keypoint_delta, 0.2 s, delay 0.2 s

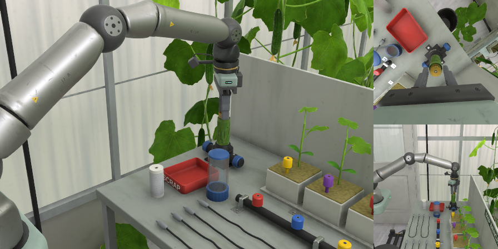R 106 496 1179, 0 100 0, -8 0 100, 38. Base. Camera 653, 0 41 91, 100 0 0

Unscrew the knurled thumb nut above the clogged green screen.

R500500500454500517547500481
